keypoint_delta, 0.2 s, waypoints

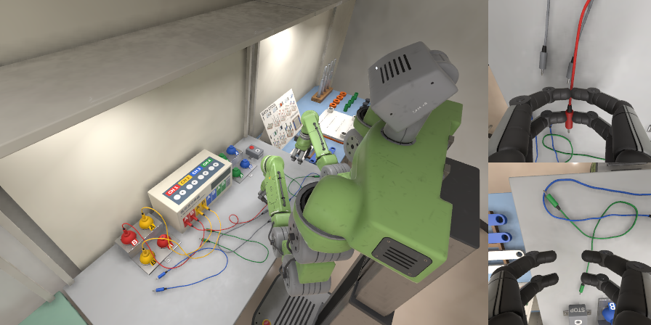R 323 877 979, 0 100 0, -60 0 -80, 33, tips 19 -25 131, 18 24 130, -18 24 130, -18 -24 130. L 155 933 733, 8 100 5, -76 3 65, 0, tips 19 8 130, 18 -5 130, -18 -10 129, -18 10 128. Base. Camera 977, 2 68 73, 100 -3 0

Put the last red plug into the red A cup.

R500500500497500497502501504i500500500m500500500r500500500 L469492471511499511524495513t500481484i500528475m500527480r500474480 B500500500
